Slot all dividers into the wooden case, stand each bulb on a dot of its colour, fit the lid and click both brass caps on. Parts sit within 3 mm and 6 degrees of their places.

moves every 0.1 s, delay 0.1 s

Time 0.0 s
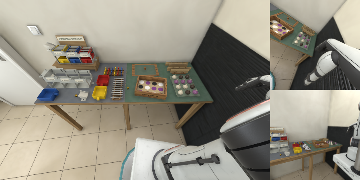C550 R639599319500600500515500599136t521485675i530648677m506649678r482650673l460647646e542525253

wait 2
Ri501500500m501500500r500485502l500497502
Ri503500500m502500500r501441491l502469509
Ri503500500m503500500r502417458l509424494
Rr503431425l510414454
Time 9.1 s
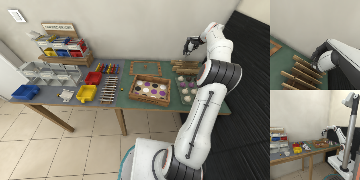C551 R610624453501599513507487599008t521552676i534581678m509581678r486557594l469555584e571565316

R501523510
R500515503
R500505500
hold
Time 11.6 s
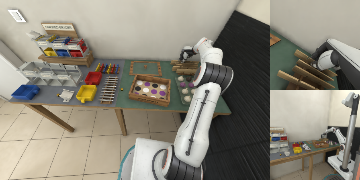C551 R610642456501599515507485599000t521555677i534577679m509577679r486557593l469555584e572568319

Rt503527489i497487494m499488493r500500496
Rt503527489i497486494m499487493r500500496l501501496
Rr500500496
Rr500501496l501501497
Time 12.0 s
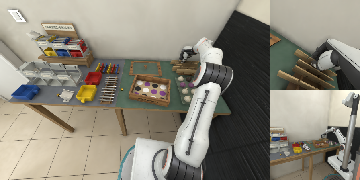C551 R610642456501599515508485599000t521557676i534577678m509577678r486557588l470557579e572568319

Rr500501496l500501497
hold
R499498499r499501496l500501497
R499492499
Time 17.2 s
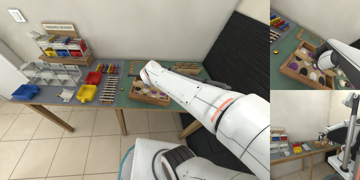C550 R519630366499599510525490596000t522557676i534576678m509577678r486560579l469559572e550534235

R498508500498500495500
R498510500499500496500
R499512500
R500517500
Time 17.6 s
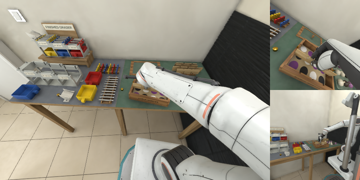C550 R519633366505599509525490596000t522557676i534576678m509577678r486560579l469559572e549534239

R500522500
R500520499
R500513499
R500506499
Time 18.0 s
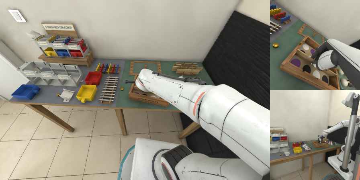C550 R518642366505600508525491596000t522557676i534576678m509577678r486560579l469559572e548533243

hold
hold
R501501500t503520492i497489496m499490495
Rt501507498i499496499m500496499
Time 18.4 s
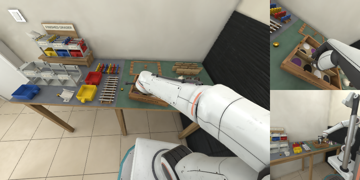C550 R518642366505599509525490596000t522557676i534576678m509577677r486560579l469559572e548533243

Rt500499500i500501500m500501500
Rt500499500i500501500
Rt500499500i500502500m500502500
Rt500499500i500502500m500502500
Rt500498500i500503500m500503500
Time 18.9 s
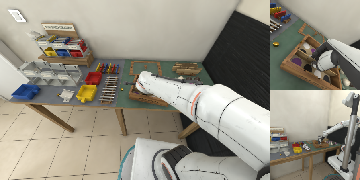C550 R519643366505599509525490596004t521554677i534579678m510579678r486560579l469559572e547533243

hold
Rt500498500i500501500m500501500r500498503l500499502
Rr500497509l501497508
R500498500i499500500r500499507l500498505
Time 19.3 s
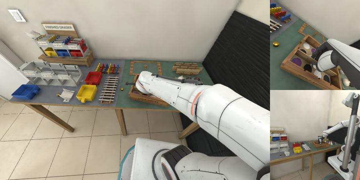C550 R519643366505599509525490596008t521552677i534581678m510581678r486558583l469558575e547533243

R500493500m499500500r500499504l501497505
R501485500r500500503l501498504
R502473500
R503465501r500500503
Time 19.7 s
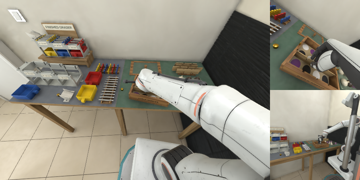C550 R519637366505599509525490596008t521552677i533581678m509581678r486558589l470555581e549533240

R511468507r500500503l501500502
R521479514500499500500r500500503
R534490524500498500500r500500503l500501502
R545496532501497500500
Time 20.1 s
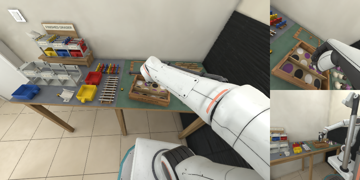C550 R527626372505599509523490597008t521552677i533581678m509581678r486558593l470555584e547533238

R552500537501497500500
R555500538502497500500
R557500539502498500500
R557500539502498500500
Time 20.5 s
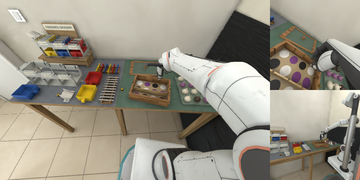C550 R549626389503600509518490598008t521552677i533581678m509581678r486558594l470555584e543532252

R557500540502497499500
R556500538503497499500
R557500539503498499500
R557500539502498500500
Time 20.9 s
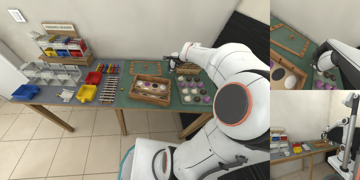C550 R573626406502599511514489598008t521552677i533581678m509581678r486558594l470555584e547534271

R556501540502497500500
R555500539503497500500
R553500537503498499500
R548501533502498499500
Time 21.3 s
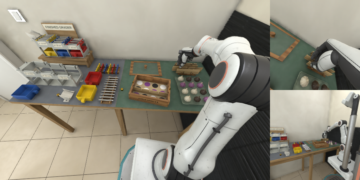C550 R597626424501599513509487599008t521552677i533581678m509581678r486558594l470555584e559541290

R536504526
R525508518502499500500
R512512510
R504513503
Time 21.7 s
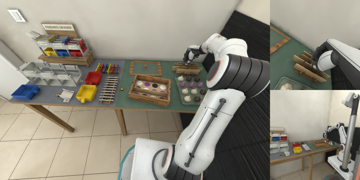C550 R609630432500599513507487599008t521552677i533581678m509581678r486558594l470555584e566549300

R499508500
hold
hold
R499500499
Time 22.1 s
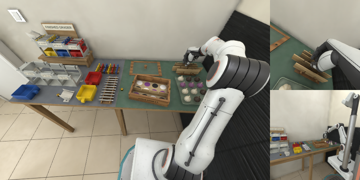C550 R609632432501599514507486599008t521552677i533581678m509581678r486558594l470555584e566549300

hold
hold
R500504499
R500510498
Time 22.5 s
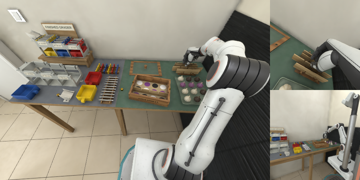C550 R608633432501599514507486599008t521552677i533581678m509581678r486558594l470555584e566549300

R500514498
R499513498
R499512498
R499511499
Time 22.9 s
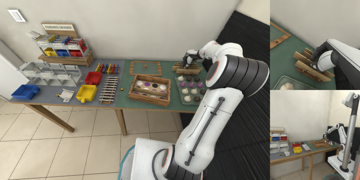C550 R608639432501599514507486599008t521552677i533581678m509581678r486558594l470555584e567550301

R500509500
R500508499
hold
hold
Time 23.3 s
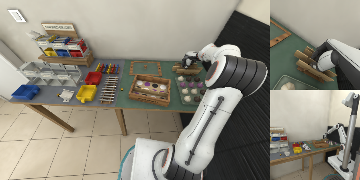C550 R608642432501599515507485599008t521552677i533581678m509581678r486558594l470555584e567550301

hold
Rt500503500i500497500m500498501
Rt500506500i500495500m500496501
Ri500494500m500496500
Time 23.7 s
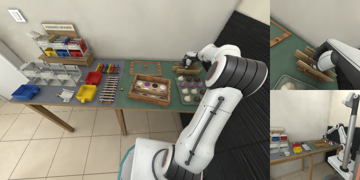C550 R609642432501599515507485599003t521554677i534579678m509578678r486558594l470555584e567550302

Rt500501500i500494500m501500500
R500501499500500500500t501511496i499496498m500496498r500500498l501500499
Rt502521492i498492496m499492496r500500496l501501496
Rt503530488i497489494m499489494r500500496
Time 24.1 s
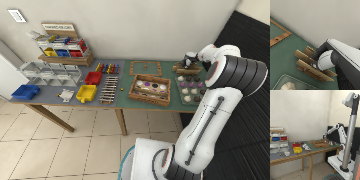C550 R609642432501599515507485599000t521556677i534576678m509576677r486558592l470556583e567550301

R499500500t503527489r500500496l501501496
Rt503527489i497487495m499488494r500500496l501501497
Rr500500496l501501497
Rr500501496l500501497
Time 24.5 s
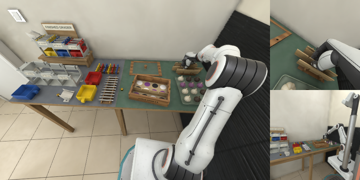C550 R608642432501599515507485599000t521557676i534576678m508576677r486558587l470557578e567550302

R500498499r499501496l500500497
R500492499r499501496l500501497
R500483499
R500468499r500501497l500501497
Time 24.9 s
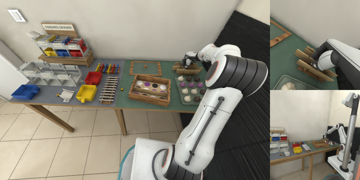C550 R608639432501599515507485599000t521557676i534576678m508576677r486558582l469558574e567549301

R499457498
R493454495500501500500r500502498
R484463490
R469476483499502501500
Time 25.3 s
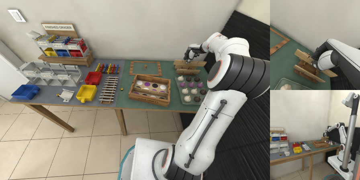C550 R605622430501599515508485598000t521557676i534576678m508576677r486560580l469559572e563545295

R455489475499502501500
R445497469499502501500
R442499466499503501500
R440499466498503502500
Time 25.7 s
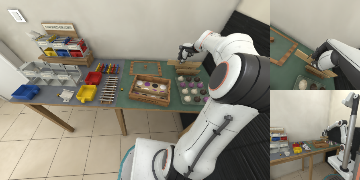C550 R583619418500599515513485598000t521557676i534576678m508576677r486560580l469559572e552536279

R440500466498503502500
R439500465498503502500
R438500464498502502500
R438499465498502502500
